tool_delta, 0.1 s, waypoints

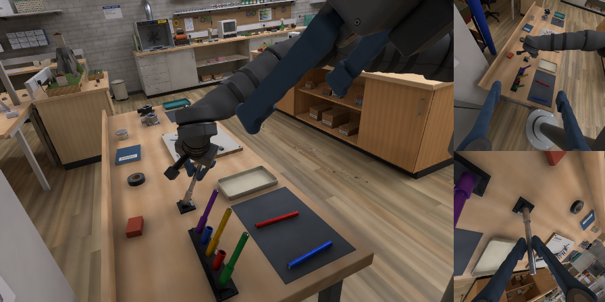R -133 411 655, -19 83 53, -87 -39 30, 13. L 71 95 291, -35 73 59, 84 -4 54, 124. Camera 524, -5 47 88, 99 10 0

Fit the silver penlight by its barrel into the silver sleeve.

R509500508500500500487 L500500500499500501500
